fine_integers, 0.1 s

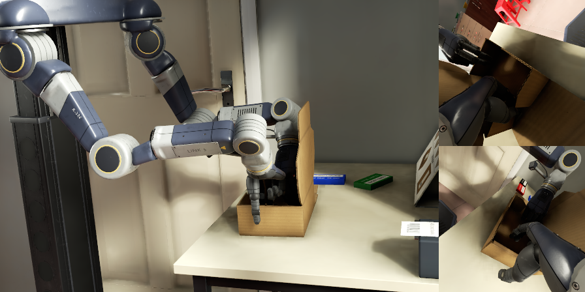R 515 26 57, -1 2 -100, -24 97 2, 73, tips 15 3 124, 24 91 126, 6 91 125, -10 40 66, -21 39 60. L 502 225 21, 25 14 -96, -6 99 13, 0, tips 19 -39 124, 20 -54 127, 3 -45 121, -10 -40 66, -22 -39 60. Base. Camera 1125 -1115 498, -52 83 -21, 85 51 -7
51502,2556,5736,3714,-31111,-342,7307,1519,257,12424,2362,9064,12563,613,9065,12525,-976,4007,6647,-2150,3949,5973,50234,22475,2122,-626,28771,2036,0,1940,-3886,12429,2039,-5431,12656,327,-4465,12147,-996,-3985,6585,-2171,-3923,5954,0,0,0

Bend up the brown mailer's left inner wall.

52031,3246,5670,3720,-31137,-217,7329,1527,268,12427,2359,9084,12561,608,9085,12527,-981,4016,6672,-2137,3946,5973,50230,22541,712,-565,28864,2170,22,1751,-5507,11814,2097,-5620,12773,468,-4176,11941,-975,-3991,6657,-2108,-3917,6037,0,19,4
